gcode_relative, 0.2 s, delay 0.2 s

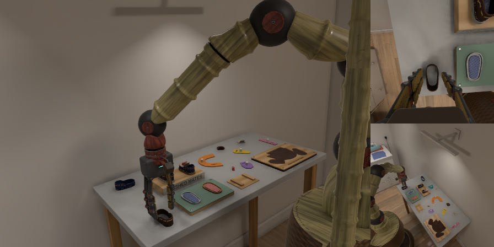R 447 366 44, -1 0 -100, -3 -100 0, 54. Base. Camera -266 742 559, 79 -54 -29, -58 -81 -7

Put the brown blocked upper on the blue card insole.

G91 G1 X-0.6 Y-0.5 Z-4.9 A0.1 B-0.4 C0.0 S45.0
